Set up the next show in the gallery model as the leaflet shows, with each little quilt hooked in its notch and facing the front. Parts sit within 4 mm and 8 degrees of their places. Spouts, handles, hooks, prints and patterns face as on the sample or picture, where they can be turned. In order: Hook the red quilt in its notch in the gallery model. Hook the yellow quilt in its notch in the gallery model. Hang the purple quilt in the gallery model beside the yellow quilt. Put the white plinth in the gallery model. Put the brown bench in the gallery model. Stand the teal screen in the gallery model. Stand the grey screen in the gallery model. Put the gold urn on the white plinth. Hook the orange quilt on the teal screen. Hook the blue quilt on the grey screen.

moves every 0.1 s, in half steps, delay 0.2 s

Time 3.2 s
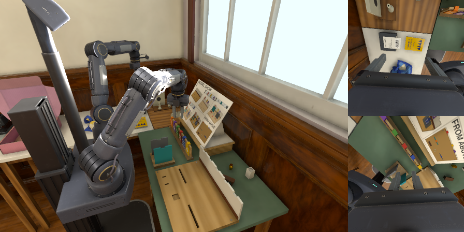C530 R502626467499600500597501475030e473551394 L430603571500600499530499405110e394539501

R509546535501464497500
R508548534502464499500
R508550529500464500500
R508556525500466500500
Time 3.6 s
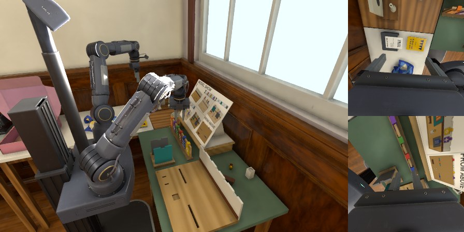C530 R504636476500600500600500503030e478558403 L429603573500600500530500405110e395539502

R505568522502470499500
R503572516502476499500
R501562508
R501542502500496500500
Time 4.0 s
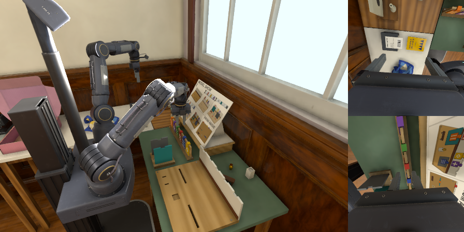C530 R506651482500600500596500528030e483568410 L429603573500600500530500405110e395539502

R501520497
hold
R498498496
hold
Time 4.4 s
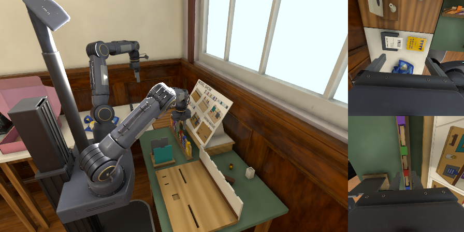C530 R506657482499600500596501530030e484571412 L429603573500600500530500405110e395539502

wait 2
L498496494
R496496495
hold
L498498496
hold
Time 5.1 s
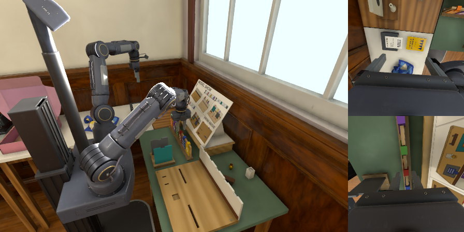C530 R506656482500600500596500529030e484570412 L429602573500600500530500405110e395539502

hold
R499506498
R501514497
R502526499501500497500
R500530500501500497493
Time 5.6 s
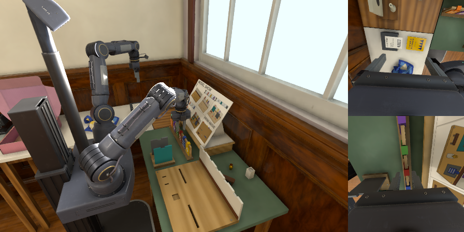C530 R506657482499600500596501529030e484570412 L429602573500600500530500405110e395539502

R500526500
R500520500
R499510498
hold
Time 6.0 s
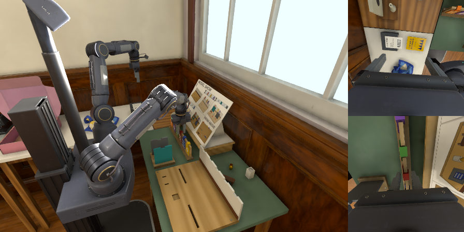C530 R506664482500600500596500529023e485573413 L429602573500600500530500405110e395539502

hold
R499498498500500500489
hold
R499498498
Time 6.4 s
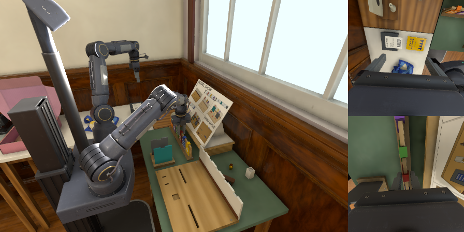C530 R506664482500600500596500529016e485573414 L429602573500600500530500405110e395539502

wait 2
R499486498
R499474498
R499466498
R499462498
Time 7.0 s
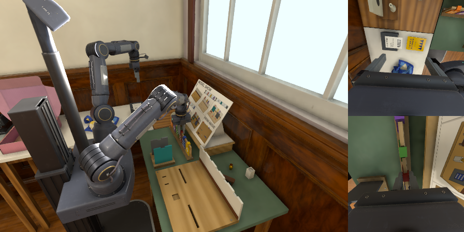C530 R506663482500600500596500530016e485573414 L429602573500600500530500405110e395539502

R499448498
R499436498
R498430496
R501432491
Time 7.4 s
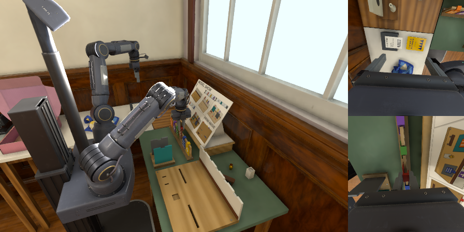C530 R506652483500600500596500530016e483569411 L429602573500600500530500405110e395539502

R510440472
R522446449e506476452
R534460427
R540470411
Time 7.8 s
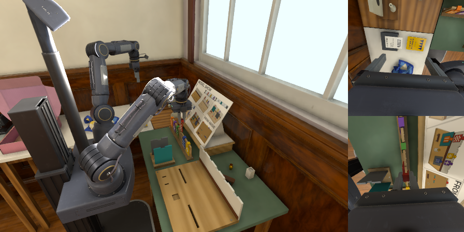C530 R508640479501600500596499530016e481564408 L429602573500600500530500405110e395539502

R542478404
R543482401
R543488401
R545492401
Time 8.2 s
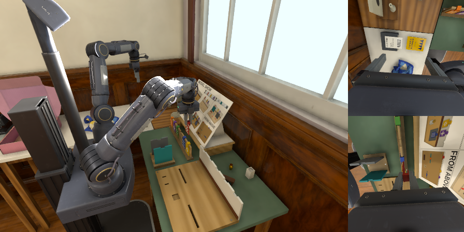C530 R518634459500600500596499529016e483558390 L429602573500600500530500405110e395539502

R545496401
R543500401
R539506412
R532512428500498500500
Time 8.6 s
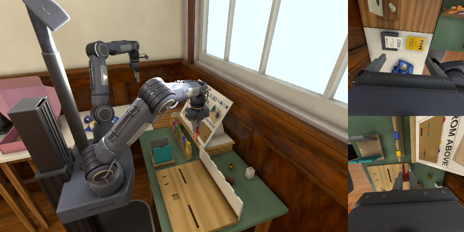C530 R526633441500600500596500529016e483556380 L429602573500600500530500405110e395539502

R520524455
R510534476
R501548491
R499556498
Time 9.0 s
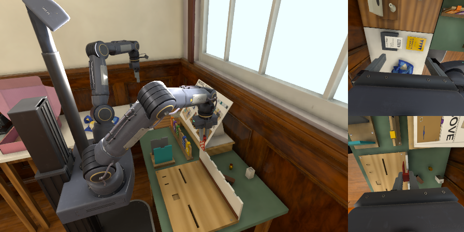C530 R532637429500600500595500530016e483555371 L429602573500600500530500405110e395539502

R497550499
R499536498
R498514496
hold
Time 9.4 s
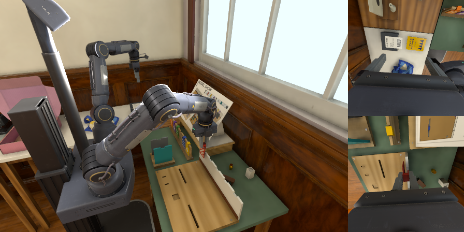C530 R532648428500600500595500530016e486558372 L429602573500600500530500405110e395539502

R497498499
hold
hold
hold
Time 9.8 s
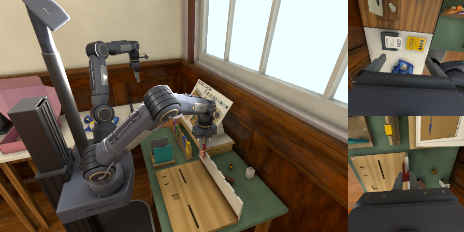C530 R532649428500600500595500530016e487559372 L429602573500600500530500405110e395539502

R504502500500502500500
R507506501
R504514500
R502520499
R499528498
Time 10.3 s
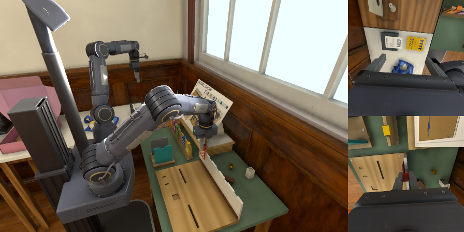C530 R533651429500600500596500529016e488560373 L429602573500600500530500405110e395539502

R499530498
R498524496
R499516498
R497508499
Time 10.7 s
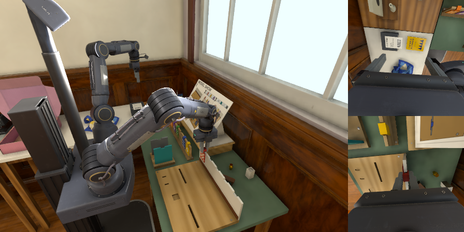C530 R534656429500600500596500529016e490562374 L429602573500600500530500405110e395539502

hold
hold
R499500498500500500512
hold
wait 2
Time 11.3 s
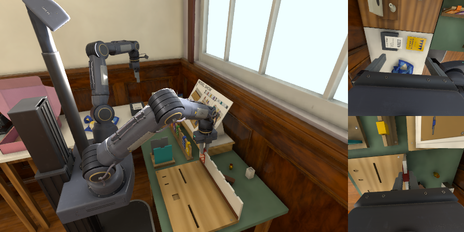C530 R533657429500600500596500529016e490562374 L429602573500600500530500405110e395539502

hold
hold
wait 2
R497482499
R497464499
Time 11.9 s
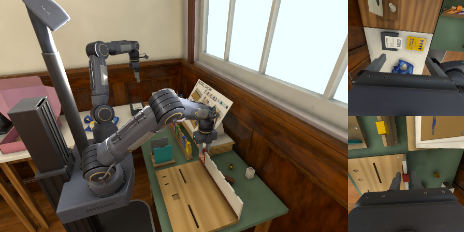C530 R534658429500600500596500529028e490563374 L429602573500600500530500405110e395539502

R497450499
R493446505500500500503
R478456525
R460472550
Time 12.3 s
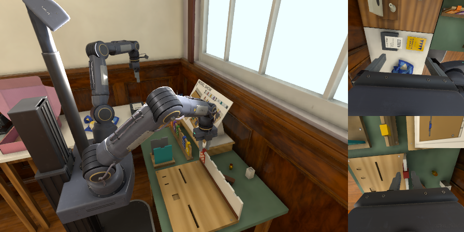C530 R533652429500600500596500529028e488560373 L429602573500600500530500405110e395539502

R444494572e497498534
R437510581
R439530576
R446544567
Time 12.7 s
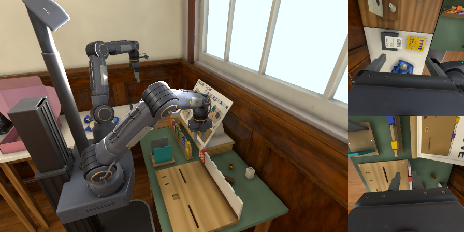C530 R526646439500600500596500529031e486558378 L429602573500600500530500405110e395539502

R466546538
R487538514
R496524500
hold
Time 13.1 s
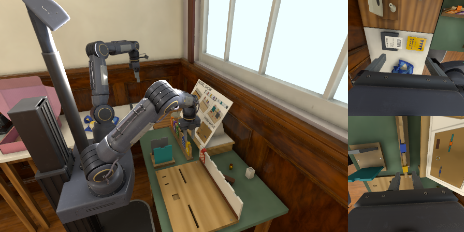C530 R515655452500600499596500529031e487561388 L429602573500600500530500405110e395539502

hold
hold
R499504498
R499514498
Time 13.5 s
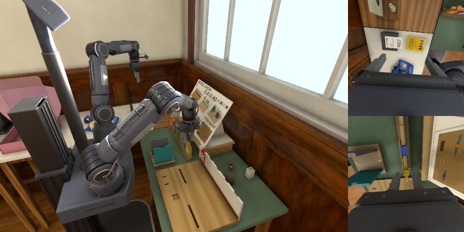C530 R515657452500600500596500529031e487562389 L429602573500600500530500405110e395539502

R500524496
R500526496502500499492
R498524496
R499520498
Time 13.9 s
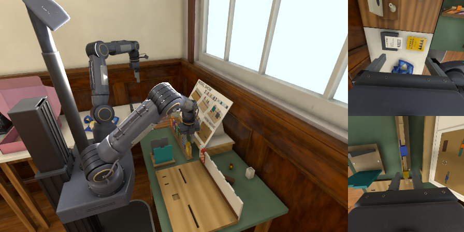C530 R515660452500600500596500529031e488563389 L429602573500600500530500405110e395539502

hold
hold
R498498496
R498498496500500500490
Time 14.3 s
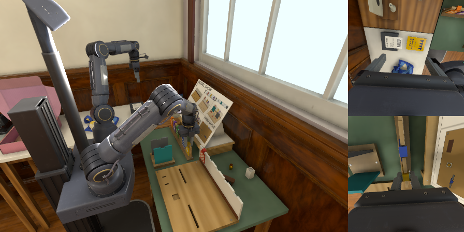C530 R515664452500600500596499529023e489564390 L429602573500600500530500405110e395539502

hold
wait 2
R497498499500500500496
hold
hold
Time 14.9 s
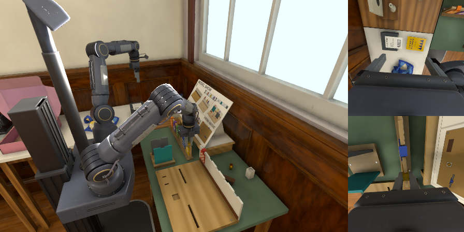C530 R515664452500600500596500529016e489564390 L429602573500600500530500405110e395539502

hold
R499488498
R499474498
R499464498
R498460496
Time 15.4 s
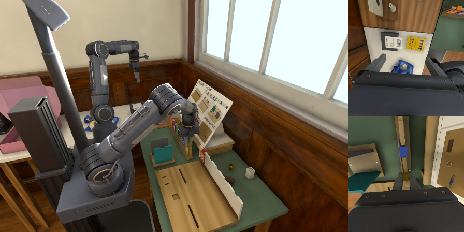C530 R515662452500600500596500529016e489563389 L429602573500600500530500405110e395539502

R499448498
R499434498
R498430496
R501432491
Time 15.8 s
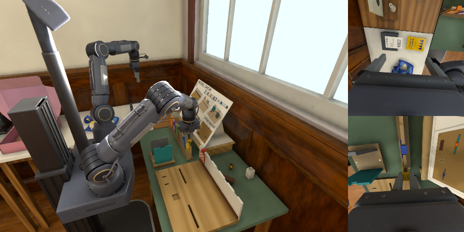C530 R515655452500600500596500529016e487561388 L429602573500600500530500405110e395539502

R513440469
R524452444
R535462420
R541470407
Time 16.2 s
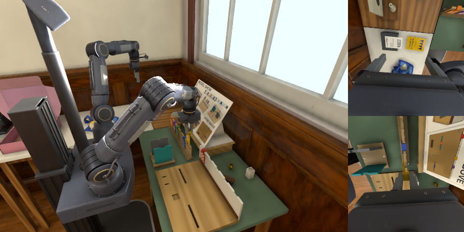C530 R517640448501600500596499529016e482555381 L429602573500600500530500405110e395539502

R545480401
R546484398
R545488401
R546490398500500500500
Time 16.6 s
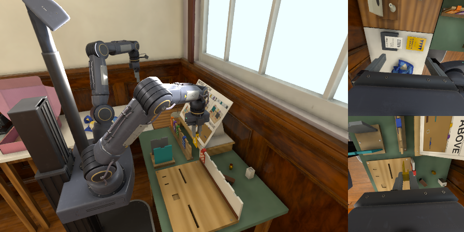C530 R526634430500600500596500529016e480552369 L429602573500600500530500405110e395539502

R544496399
R544500399
R539506407
R534512422
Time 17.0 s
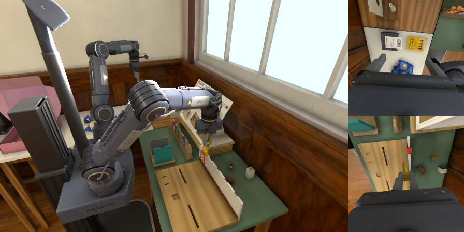C530 R535633412500600501596500529016e479552361 L429602573500600500530500405110e395539502

R521522452
R510534476
R502550490
R498558496e522522495
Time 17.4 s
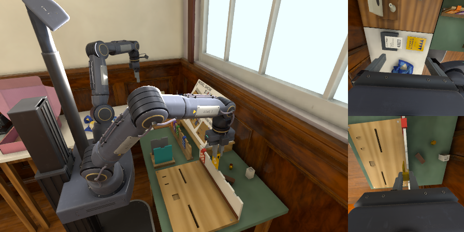C530 R542636396500600501596500529016e479554355 L429602573500600500530500405110e395539502

R497550499
R497534499
R498516501
hold
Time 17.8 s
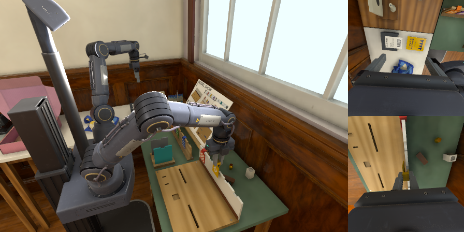C530 R543646395500600500596500529016e483557355 L429602573500600500530500405110e395539502

R499498498
hold
R499500498
R503502501
R507506501503500501500
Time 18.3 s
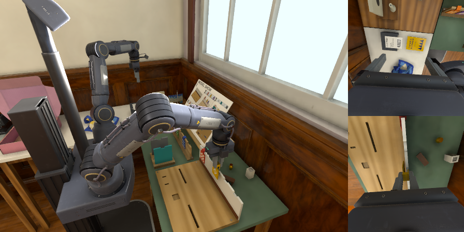C530 R543649395500600500596500529016e483558355 L429602573500600500530500405110e395539502

R505512502
R500520500
R497526499
R499528498
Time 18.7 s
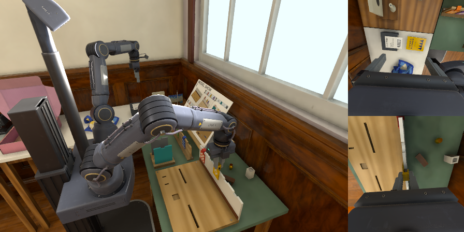C530 R544651396499600501596500529016e485559355 L429602573500600500530500405110e395539502

R499524498
R499516498
R499508498
hold
